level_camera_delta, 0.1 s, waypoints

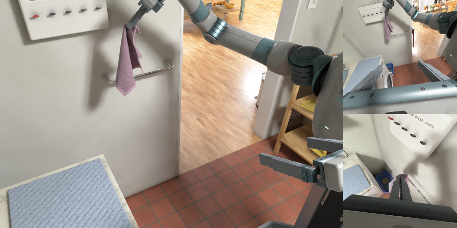R -163 374 1114, -64 74 18, 27 0 96, 4. L 265 431 449, -37 51 78, 91 3 42, 128. Camera 1763, 0 59 81, 100 0 0

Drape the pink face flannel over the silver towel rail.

R501500499499499500496 L500500500500500500500
